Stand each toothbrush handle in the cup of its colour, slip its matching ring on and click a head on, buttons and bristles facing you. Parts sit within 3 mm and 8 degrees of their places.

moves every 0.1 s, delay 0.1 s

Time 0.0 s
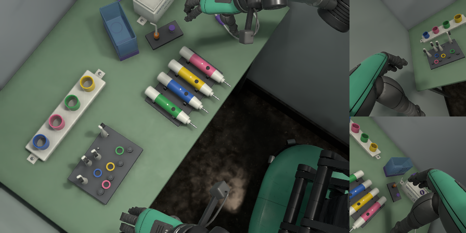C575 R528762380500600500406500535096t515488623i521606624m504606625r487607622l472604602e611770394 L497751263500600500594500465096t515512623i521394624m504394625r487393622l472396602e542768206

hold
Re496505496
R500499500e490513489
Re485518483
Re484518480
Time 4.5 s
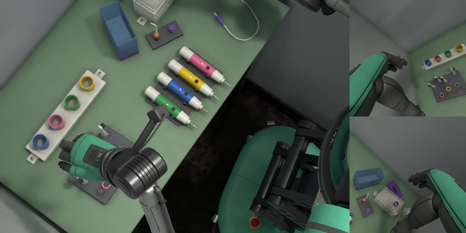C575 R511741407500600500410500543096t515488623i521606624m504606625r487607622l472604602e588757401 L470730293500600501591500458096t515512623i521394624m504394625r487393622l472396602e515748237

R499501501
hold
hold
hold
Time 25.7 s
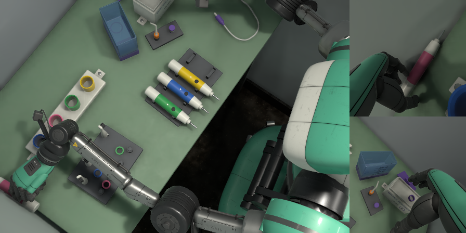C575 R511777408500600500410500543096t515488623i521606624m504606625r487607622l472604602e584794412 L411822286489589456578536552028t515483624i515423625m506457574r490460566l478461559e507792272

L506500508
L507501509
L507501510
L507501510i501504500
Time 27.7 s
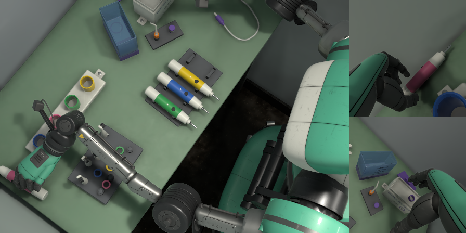C575 R511777408500600500410500543096t515488623i521606624m504606625r487607622l472604602e584794412 L411820294477591467566540564023t515479624i516426625m506457574r490460566l478460559e508794274

L493501501509494512500t500502500m500500501
L493501501509494511500r500500501
L493501501508494511500
L493501501508494510500
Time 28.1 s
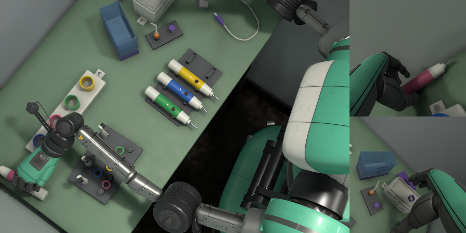C575 R511777408500600500410500543096t515488623i521606624m504606625r487607622l472604602e584794412 L408820295463590476552541575022t515479624i516427625m506457574r490460566l479461559e508795275

L496501501505496506500i499500500
hold
L500499500500500501500
hold
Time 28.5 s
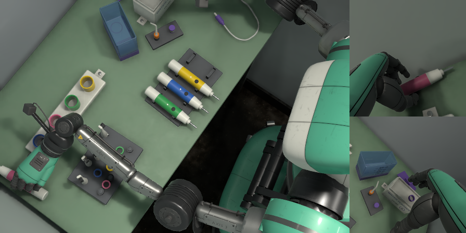C575 R511777408500600500410500543096t515488623i521606624m504606625r487607622l472604602e584794412 L406821295457588480546540579023t515480624i515427625m506457575r490460566l479461559e508794276

L500500499501500499500
L498502496507500496500
L496504493513500493500
L497506493515500491500e494495490
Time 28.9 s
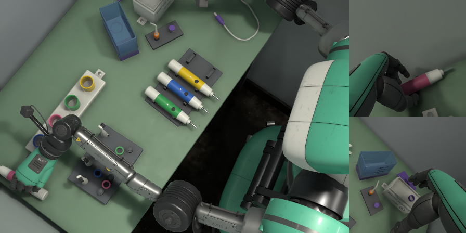C575 R511777408500600500410500543096t515488623i521606624m504606625r487607622l472604602e584794412 L405822294462592488547530583023t515480624i515427625m506457575r490460566l479461559e508793275

L498506496515500491500e495494491
L500503500513500493500e497495496
L502500504510501495500
L504496506506501496500
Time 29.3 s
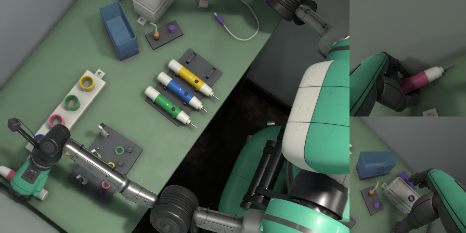C575 R510777408500600500410500543096t515488623i521606624m504606625r487607622l472604602e583794413 L405824294471596505549510586023t515480624i515427625m506457575r490460566l479461559e506792273

L505494506
L505492508
L505494508500499500500
L502498504501499500500
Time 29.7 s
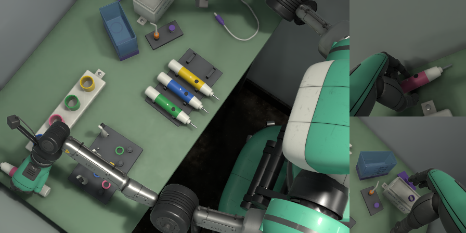C575 R511777408500600500410500543096t515488623i521606624m504606625r487607622l472604602e584794412 L407821297474596509550505586023t515480624i515427625m506457575r490460566l479461559e506791273

L499503498502500499500
L498506495
L497506495
L498504497
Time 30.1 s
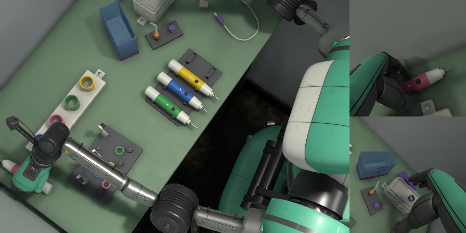C575 R511777408500600500410500543096t515488623i521606624m504606625r487607622l472604602e584794412 L407823297475596511550503587023t515480624i515427625m506457575r490460566l479461559e506791273

hold
hold
hold
hold
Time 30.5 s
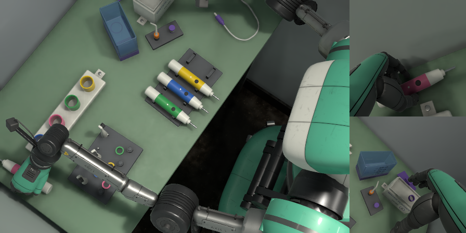C575 R511777408500600500410500543096t515488623i521606624m504606625r487607622l472604602e584794412 L406824296475596511550503587023t515480624i515427625m506457575r490460566l479461559e506791273

hold
hold
hold
Lt500495500i500504500
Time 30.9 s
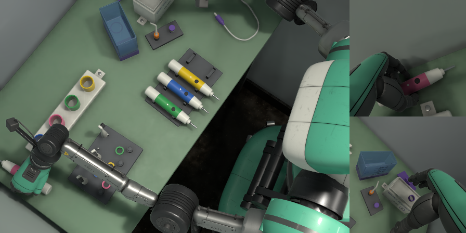C575 R511777408500600500410500543096t515488623i521606624m504606625r487607622l472604602e584794412 L406824296475596511550503587023t515480624i515427625m506457575r490460566l479461559e506791273

hold
Lt500495500i500504500
Lt500501500i500504500
Li500504500
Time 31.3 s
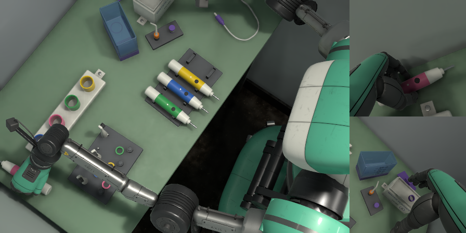C575 R511777408500600500410500543096t515488623i521606624m504606625r487607622l472604602e584794412 L406824296475596511550503587017t515475624i515430625m506457574r490460566l479461559e506791273

Li500504500
Li500504500
Li500504500
Li500505500
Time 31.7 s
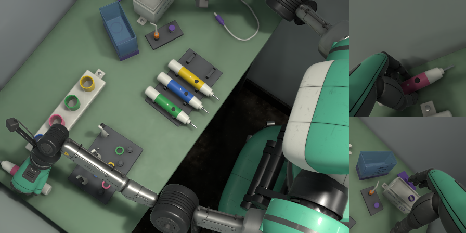C575 R511777408500600500410500543096t515488623i521606624m504606625r487607622l472604602e584794412 L406824296475596511550503587017t515478624i515434625m506457574r490460566l479461559e506791273

Li500505500
Li500505500
Lt500494499i500504498m500500499
Lt501488498i501508497m500500497r500500497l500500498
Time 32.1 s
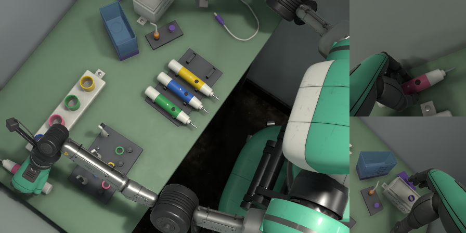C575 R511777408500600500410500543096t515488623i521606624m504606625r487607622l472604602e584794412 L406824296475596511550503587016t515479624i515439626m506457575r490460566l479461559e506791273

Lt501482496i502512495
L501497500t501484496i502512496m500500497r500500497l500500497
L501494500i502513496m500500497r500500497
L501489500t501485497m500500497r500500497l501499498
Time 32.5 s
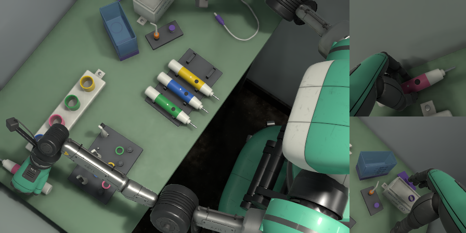C575 R511777408500600500410500543096t515488623i521606624m504606625r487607622l472604602e584794412 L406823297475596511550503587013t515476624i515439625m506456571r490460563l479460557e506791273

L501484501m500500497r500500497l501499498
L502481501
L502482502m500500497r500499497l500500498
L502487502
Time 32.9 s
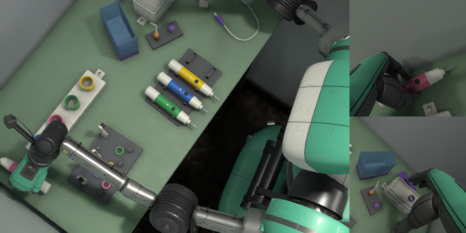C575 R511777408500600500410500543096t515488623i521606624m504606625r487607622l472604602e584794412 L407817297475596511550503587013t515475624i515438625m506456568r490460560l479460554e506789273

L501493501m500500497r500499497l500500498
hold
Lm500500497r499499498l500499498
hold
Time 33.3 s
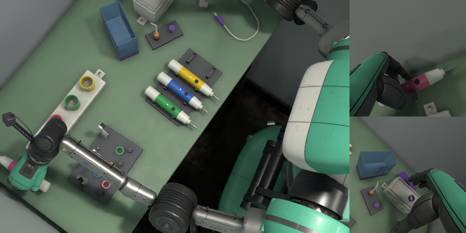C575 R511777408500600500410500543096t515488623i521606624m504606625r487607622l472604602e584794412 L407815297475596511550503587013t515475624i515438625m506456565r490459557l479459552e505788273

hold
L503492503501500501500m500499499r500499500
L506484506502501502500
L511477511502505503500
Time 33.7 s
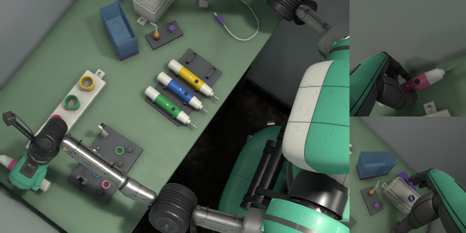C575 R510777408500600500410500543096t515488623i521606624m504606625r487607622l472604602e584794412 L408813298474596512550503587013t515475624i515438625m506456563r490458556l478459551e506788273

L515473515502508504500
L520471519501513504500
L523472521500518503500
L523478521500521503500e502514486
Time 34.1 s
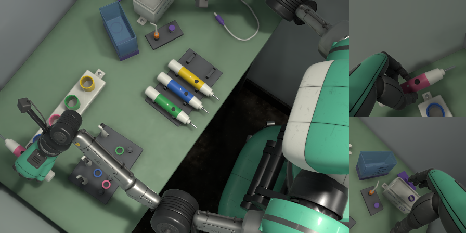C575 R511777408500600500410500543096t515488623i521606624m504606625r487607622l472604602e584794412 L415801306471594518563505578014t515475624i515438625m506455563r490457556l478459551e506793270

L521483520500521504500e502513485
L521487518499521504500
L522489518499521504500
L523491518499521505500
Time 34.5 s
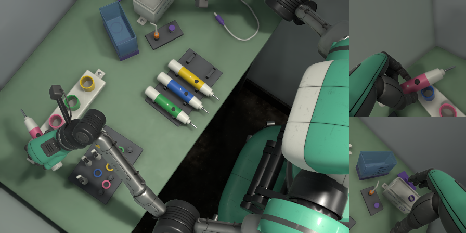C575 R510777408500600500410500543096t515488623i521606624m504606625r487607622l472604602e583794413 L424794315472593525583510554014t515475624i515438625m506455563r490457556l478459551e508799265

L524492518499521505500
L524494517498520504500
L524495517497520504500
L525496518497521505500
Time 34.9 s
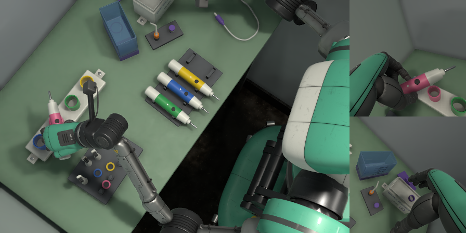C575 R511777408500600500410500543096t515488623i521606624m504606625r487607622l472604602e583794412 L434792323474592531595518526014t515475624i515438625m506455563r490457556l478459551e510805260

L525496518497521505500
L525497517497520504500
L525497517496520504500e502502491
L526498517495520504500
